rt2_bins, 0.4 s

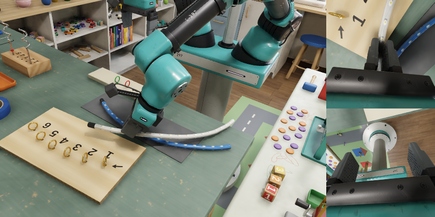R 510 -147 234, 0 0 -100, -7 -100 0, 94. L 789 36 71, 22 -43 -88, -88 -47 1, 12. Camera 1208 370 530, -71 -40 -59, -54 84 7

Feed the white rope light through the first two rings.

0 128 128 128 128 128 128 0 132 196 121 129 128 165 255
